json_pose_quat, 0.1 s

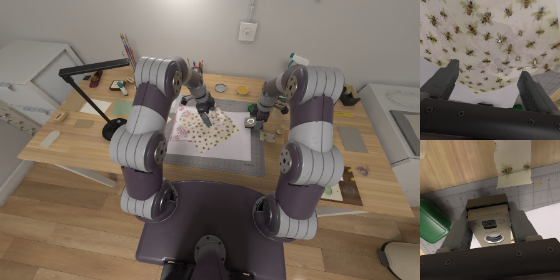R 502 -176 47, 0 -1 -100, -100 5 0, 56. L 500 68 68, -1 -31 -95, 100 -7 1, 94. Base. Camera 10 10 684, 49 6 -87, 13 -99 0
{"right": {"position": [0.502, -0.176, 0.047], "rotation": [0.006, 0.688, -0.725, 0.004], "gripper": 0.056}, "left": {"position": [0.500, 0.068, 0.068], "rotation": [0.109, 0.722, 0.674, -0.112], "gripper": 0.094}, "base": [0.000, 0.000, 0.000]}

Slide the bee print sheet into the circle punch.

{"right": {"position": [0.486, -0.179, 0.045], "rotation": [0.006, 0.672, -0.740, 0.004], "gripper": 0.046}, "left": {"position": [0.491, 0.028, 0.055], "rotation": [0.062, 0.725, 0.683, -0.067]}}
